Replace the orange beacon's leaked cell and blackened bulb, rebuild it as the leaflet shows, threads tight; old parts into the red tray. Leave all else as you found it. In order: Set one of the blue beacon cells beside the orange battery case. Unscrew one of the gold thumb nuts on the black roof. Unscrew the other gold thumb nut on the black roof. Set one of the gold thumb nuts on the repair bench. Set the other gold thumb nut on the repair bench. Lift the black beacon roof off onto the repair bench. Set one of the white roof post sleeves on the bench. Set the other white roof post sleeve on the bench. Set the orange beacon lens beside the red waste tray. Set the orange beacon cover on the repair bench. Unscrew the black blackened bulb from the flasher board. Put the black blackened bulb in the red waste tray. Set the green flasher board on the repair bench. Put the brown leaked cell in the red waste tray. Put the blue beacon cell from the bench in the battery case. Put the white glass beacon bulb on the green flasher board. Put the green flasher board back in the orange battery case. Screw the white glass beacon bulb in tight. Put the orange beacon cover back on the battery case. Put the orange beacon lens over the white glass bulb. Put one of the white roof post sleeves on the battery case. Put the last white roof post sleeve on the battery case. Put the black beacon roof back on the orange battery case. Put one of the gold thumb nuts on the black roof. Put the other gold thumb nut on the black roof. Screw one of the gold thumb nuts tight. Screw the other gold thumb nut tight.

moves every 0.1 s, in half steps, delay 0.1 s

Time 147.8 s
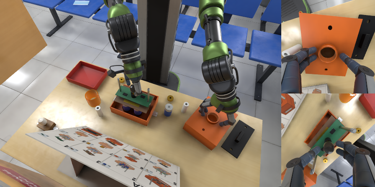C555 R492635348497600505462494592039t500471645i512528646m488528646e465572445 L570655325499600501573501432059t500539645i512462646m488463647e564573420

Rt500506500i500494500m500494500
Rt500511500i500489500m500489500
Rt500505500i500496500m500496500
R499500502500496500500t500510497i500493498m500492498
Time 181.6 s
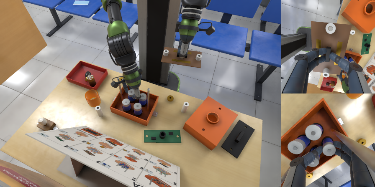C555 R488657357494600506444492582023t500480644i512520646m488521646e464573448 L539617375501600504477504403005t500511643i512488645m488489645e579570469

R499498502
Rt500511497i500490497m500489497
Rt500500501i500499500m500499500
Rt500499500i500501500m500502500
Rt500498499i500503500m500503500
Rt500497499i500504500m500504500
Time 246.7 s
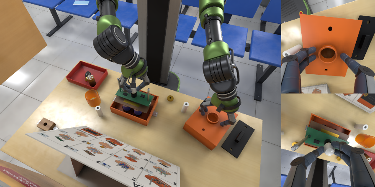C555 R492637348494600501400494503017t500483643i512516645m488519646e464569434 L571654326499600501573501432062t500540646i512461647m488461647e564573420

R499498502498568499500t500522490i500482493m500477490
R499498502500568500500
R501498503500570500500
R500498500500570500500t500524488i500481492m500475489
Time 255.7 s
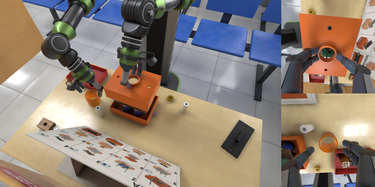C555 R444651355498600501406497534072t500455646i512545647m488544647e451571441 L491623348500600501461501408040t500528644i512470646m488471646e555574428

hold
hold
hold
R503498499
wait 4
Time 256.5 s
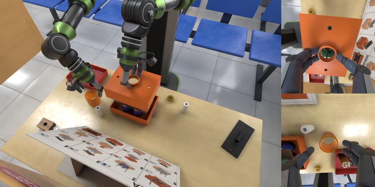C555 R444651355498600501406497534072t500455646i512545647m488544647e451571440 L491623348500600501461501408040t500528644i512470646m488471646e555574428

Lt500465484
L499500502501500498500
L497502501502502496500
L497506501
L499510502
L501512503500500500500
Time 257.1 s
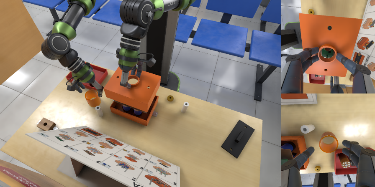C555 R444651355498600501406497534072t500455646i512545647m488544647e451571440 L491624348502600502460503408040t500528644i512470646m488471646e555574427

L502510501
hold
L502502501
hold
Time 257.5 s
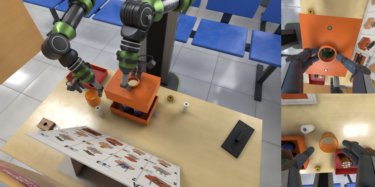C555 R444651355498600501406497534072t500455646i512545647m488544647e451571440 L491625348502600502460503408040t500528644i512470646m488471646e555574428

L501498503
hold
R501502503 L501500503
R502520501 L501516503
R502542501498500499500 L502536501
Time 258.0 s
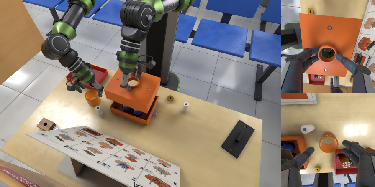C555 R444651355498600501406497534072t500455646i512545647m488544647e451571440 L491626348501600502460502408040t500528644i512470646m488471646e555574428

R502558501 L502554501
R502560501 L502562501
R502546501 L501562503
R501528503 L501560503
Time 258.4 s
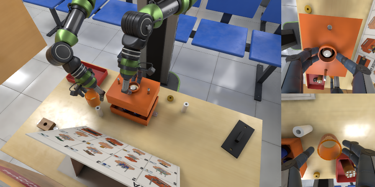C555 R444661355498600501406498534072t500455646i512545647m488544647e450569436 L491637348502600502460503408040t500528644i512470646m488471646e555574427

L501548503
L501534503
L501518503
hold
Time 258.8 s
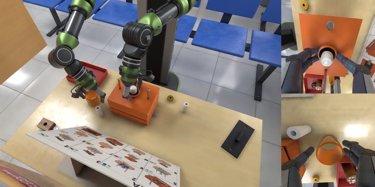C555 R444662355498600501406498534072t500455646i512545647m488544647e450569436 L491643348502600502460503408040t500528644i512470646m488471646e554574427

hold
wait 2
Rt500508500i500491500m500492500 L502498501t500481494i500519495m500517495
Rt500512500i500488500m500488500 Lt500501500i500501500m500501500
Ri500488500 Lt500501500i500499500m500499500
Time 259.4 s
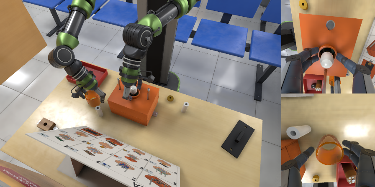C555 R444662355498600501406498534061t500461646i512539647m488539647e450569436 L491643348501600502460502408042t500529644i512470646m488471646e554574427

Rt500510498i500492499m500492499 Lt500502500i500497500m500497500
Rt500523493i500482496m500482496 Lt500502500i500496500m500496500
Rt500536486i500473492m500472492 Lt500506500i500494500m500493500
Rt500532488i500474493m500474493 Lt500507501
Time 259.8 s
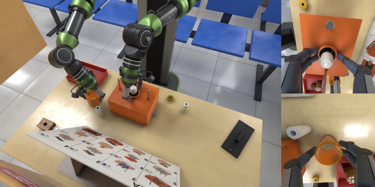C555 R444662355498600501406498534050t500467644i512534646m488534646e450569436 L491643348501600502460502408049t500533644i512466647m488467646e554574427

Rt500530490m500473493 Li500497500
Rt500527492i500475494m500475494
Rt500526492i500476494m500476494
Rt500525493i500477495m500477495
Rt500524493i500478495m500478495
Rt500523494 L502482501
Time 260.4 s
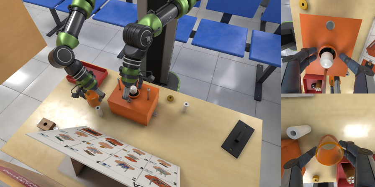C555 R444662355498600501406498534050t500467644i512534646m488534646e450569436 L491643348501600502460502408058t500538645i512463647m488463646e554574427

Ri500479495 L504452502
Rm500479495 L521418499500494500500
L548392498502486501500
R504480502 L581392494504478502500
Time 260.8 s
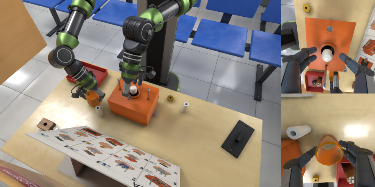C555 R444662355498600501406498534050t500467644i512534646m488534646e450569436 L493633348501600502463502407059t500538645i512463647m488462646e556574429

R511448501500498500500 L613406490504470500500
R523408498500494500500 L630452487504466500500
R540376496500488500500 L637510486505462498500
R556356495500484500500 L636562488505464498500
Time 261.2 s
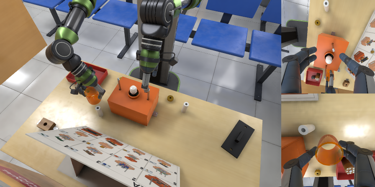C555 R448648354498600500405498530050t500467644i512534646m488534646e452571440 L515624345500600505482505402059t500538645i512463647m488462646e562575433

R565346495500482500500 L632592488504464497500
R571344493502480501500 L627604488503466499500
R575346493502478501500 L624608489503466499500
R589366491502472501500 L613600490503468499500
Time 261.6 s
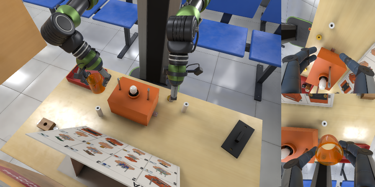C555 R458626353498600500402498521050t500467644i512534646m488534646e455571442 L533638343499600507499507400059t500538645i512463647m488462646e565575438

R615400489501466498500 L598586491501472498500
R640442485501460498500 L570562495501480498500
R657478483501454498500 L541536498
R642518485500458500500 L518514500
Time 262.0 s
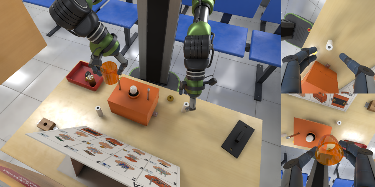C555 R481614350498600500400498497050t500467644i512534646m488534646e460570436 L546650342498600508512509401059t500538645i512463647m488462646e565575437

R606556489500468500500
R564582494
R528594498501492498500t500522494
R508578502
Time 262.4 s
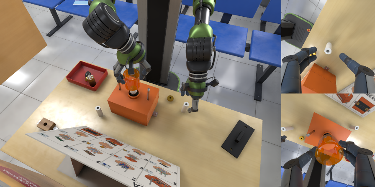C555 R492625348497600500401497486050t500467644i512534646m488534646e464568432 L547651342498600508512508401059t500538645i512463647m488462646e565575437

R501552503
R498526504
hold
hold
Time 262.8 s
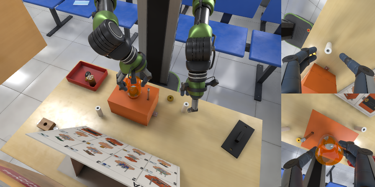C555 R492632348498600500401498486050t500467644i512534646m488534646e464567431 L547651342498600508512508401059t500538645i512463647m488462646e565575437

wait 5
R498498504
hold
hold
hold
hold
R499500502497500501500
R500502500496500503500
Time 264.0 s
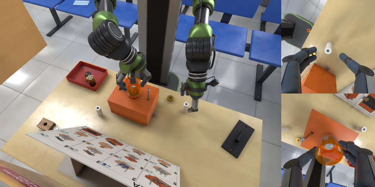C555 R492632349498600500401498486050t500467644i512534646m488534646e464568432 L547651342498600508512508401059t500538645i512463647m488462646e565575437

R502506501
R502510501
R499512502499500502500
R499514502
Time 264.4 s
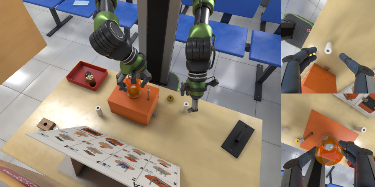C555 R492633348497600499401496486050t500467644i512534646m488534646e464568432 L547651342498600508512508401059t500538645i512463647m488462646e565575437

R499514502
R499514502
R499512502
R498510504
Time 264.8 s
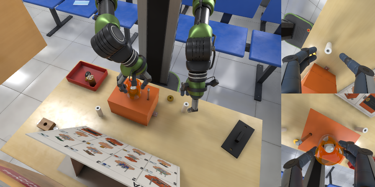C555 R492635348496600499401496486050t500467644i512534646m488534646e464568432 L547651342498600508512508401059t500538645i512463647m488462646e565575437

hold
hold
hold
hold
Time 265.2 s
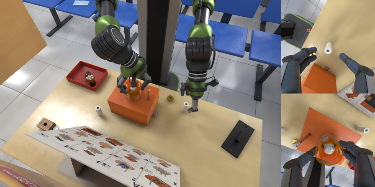C555 R492637348496600499401496486050t500467644i512534646m488534646e464568432 L547651342498600508512508401059t500538645i512463647m488462646e565575437

Rt500511498i500489498m500489498 L501518503t500492500i500508500m500508500
Rt500501500i500499500m500499500 L501540503t500488500i500512500m500512500
Rt500499500i500501500m500501500 L501558503m500512500
Rt500498500i500503500m500503500 L501566503t500490498i500508499m500508499
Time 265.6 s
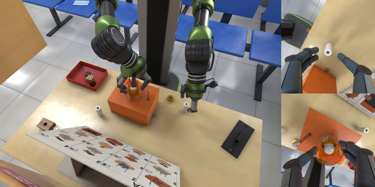C555 R492637348496600499401496486054t500465645i512536646m488536646e464568432 L547657342498600508512508401038t500528645i512473647m488473646e565575436

Rt500497500i500504500m500504500 L501568503t500498500i500503500m500502500
Rt500492500i500508500m500508500 L501562503t500491498i500508498m500507499
Rt500491500i500506500 L499544502t500481494i500516496m500515496
Rt500494501m500504500 L499526502t500496499i500503499m500503499
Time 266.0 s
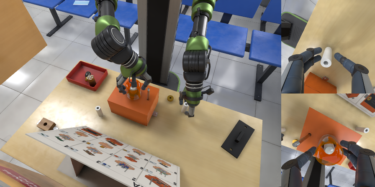C555 R492637348496600499401496486068t500457645i512542647m488543647e464568432 L547666342498600508512509401015t500515642i512483644m488483644e564575433

Lt500507502i500494501m500495501
Lt500514505i500490503m500491503
Lt500509503i500493502
Lt500503501i500498501m500498501
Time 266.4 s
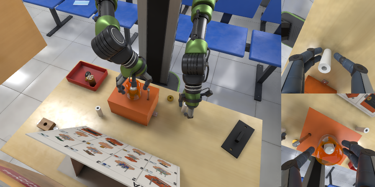C555 R492637349496600499401496486070t500456646i512543646m488543647e464568432 L547667342498600508512508401034t500526646i512475647m488475647e564575432

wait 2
R499472502 Lt500491500i500509500m500509500
R499444502 Lt500495499i500503499m500503499
R496416500500504500500 Lt500483494i500513496m500513496
R485408499500512500500 Lt500495500i500505500m500506500
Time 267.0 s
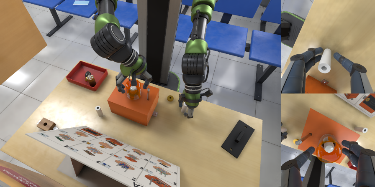C555 R492630348496600498401496486070t500456646i512543646m488543647e464568433 L547667342498600508512508401021t500519645i512481646m488481646e564575432

R450430488502538501500 Li500503501m500503501
R413466476502564501500 Lt500499500i500501500m500501500
R387510467504584502500 L499498502t500483491i500513494m500512494
R379542465504590502500 L497492501t500471481i500523488m500523488
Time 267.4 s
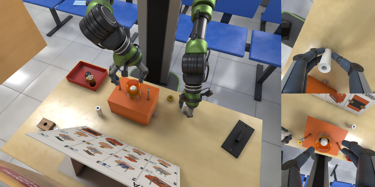C555 R481622345496600501401496515070t500456646i512543646m488543647e461569434 L547667342498600508512508401012t500514644i512485645m488485645e564575432

R386572469503586504500 L490466502501502498500t500470481i500525488m500524488
R397594473501576503500 L479436501501506498500t500470482i500527487m500527487
R409608476500568504500 L454404502500514500500t500472483i500528486m500527486
R419610479500560504500 L429384502500524500500
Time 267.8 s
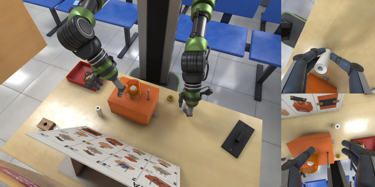C555 R464636340496600505417494556070t500456646i512543646m488543647e457568433 L544659342499600508509508401008t500511641i512486645m488486645e564575434

R432598484499552506500 L410372501500530500500
R446578486500540504500 L401368501500532500500
R465550494498526504500 L398368502500532500500
L396368501500532500500
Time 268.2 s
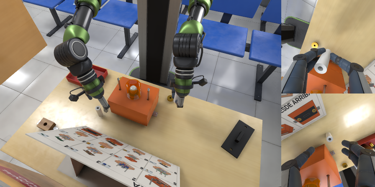C555 R454649337495600507434492575070t500456646i512543646m488543647e454566429 L529639342501600508493508401008t500511641i512486645m488486645e563575435

L394372500502534501500
L394384502502534501500
L405430501502530501500
L421478501502524501500
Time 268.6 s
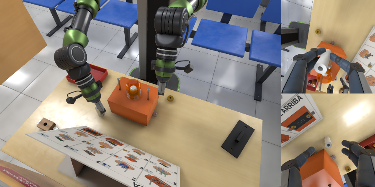C555 R453650337495600506436492576070t500456646i512543646m488543647e454566429 L512620342502600507474508404008t500511641i512486645m488486645e559574429

L450510502502516501500
L475514501
hold
hold
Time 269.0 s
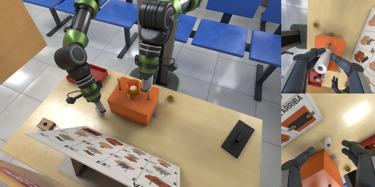C555 R453651337495600506436492576070t500456646i512543646m488543647e454566429 L506622341503600508468509406008t500511641i512486645m488486645e557574426

hold
hold
Lt500473484i500528485m500528485
hold
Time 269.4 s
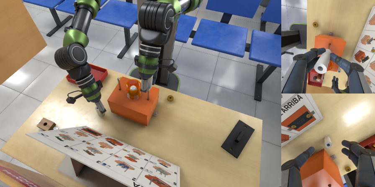C555 R453651337495600506436492576070t500456646i512543646m488543647e454566429 L506622341503600508468508406008t500511642i512486645m488486645e557574426

hold
hold
R502498501
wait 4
L498500499509500496500
L497504496515500492500
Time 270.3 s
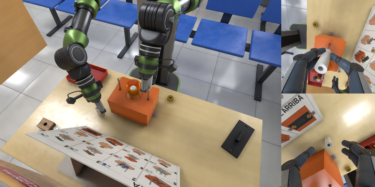C555 R453651337495600506436492576070t500456646i512543646m488543647e454566429 L506622342503600509468509406008t500511642i512486645m488486645e557574426

L497508496515500492500
L499510497510500494500
L500512500
L501512503t500473485i500529484
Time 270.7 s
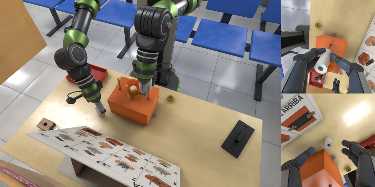C555 R453651337495600506436492576070t500456646i512543646m488543647e454566429 L506624341507598516468517407008t500511642i512486645m488486645e554573421

R503498504 L501508503
hold
hold
hold
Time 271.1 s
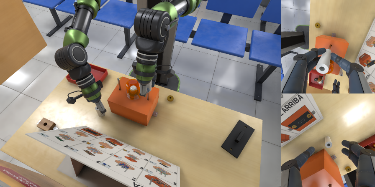C555 R454651337495600506436492576070t500456646i512543646m488543647e454566429 L506625341507598516468517407008t500512642i512487645m488487645e554573421

hold
R501518503t500508500i500491500m500492500 L501518503
R503538504t500512500i500488500m500488500 L501538503
R503558504t500512500i500488500m500488500 L501556503
R501566503t500512500i500488500m500488500 L500560500
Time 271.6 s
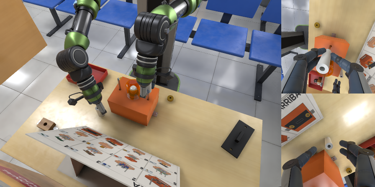C555 R454656337495600506436492576051t500466646i512533647m488534647e454565427 L506630341507598516468518407008t500512642i512487645m488487645e554573422

R499568502t500505499i500496500m500496500 L500560500
R501562503t500518495i500486497m500486497 L500558500
R501544503t500502500i500499500m500499500 L499546502
R501524503t500514496i500489497m500488497 L501534503
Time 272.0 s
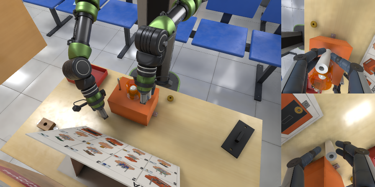C555 R454666337495600506436492576026t500479643i512523645m488523645e453561419 L506640341507598516468518407008t500512642i512486645m488487645e554573421

Rt500495502i500502501m500502501 L501518503
Ri500502501
hold
Rt500496501
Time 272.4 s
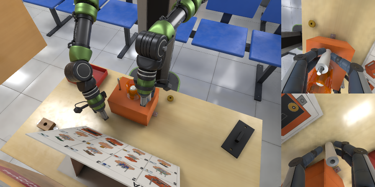C555 R454667337495600506436492576033t500474645i512525646m488525646e453560417 L506642341507598516468517407008t500512642i512487645m488487645e554573421

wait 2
Rt500508500i500492500m500492500 Lt500485493i500515493m500515493
Rt500512500i500488500m500489500 Lt500501500i500501500m500501500
Rm500489500 Lt500501500i500499500m500499500
Rt500509497i500492498m500493498 Lt500502500i500498500m500498500
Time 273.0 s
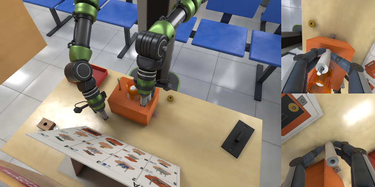C555 R454667337495600506436492576015t500484645i512516647m488516646e453560417 L506642341507599516468517407012t500514643i512485645m488485645e554573421

Rt500521489i500483493m500483493 Lt500503500i500497500m500497500
Rt500529482i500477488m500477488 Lt500506501i500495500m500495500
Rt500526486i500479490m500478490 Lt500509502i500493501m500493501
Rt500525486i500478489m500477489 Lt500507502
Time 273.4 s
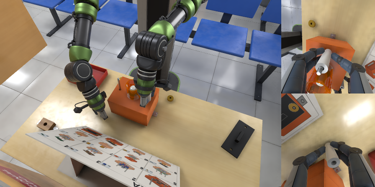C555 R454667337495600506436492576008t500488643i512513646m488514645e453560417 L506642341507598516468517407022t500519644i512480646m488481645e554573421

Rt500526485i500476488m500475488
Rt500527485i500475488m500474488 Lt500502501
hold
hold
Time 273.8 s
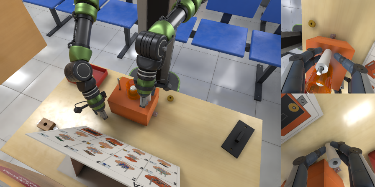C555 R454667337495600506436492576008t500488643i512513645m488514646e453560417 L506642341507598516468517407030t500524645i512477646m488477646e554573421

Rt500526485i500476488 L499484502t500501500
L499456502
L499426502
Rt500525486i500477489m500476488 L501404503
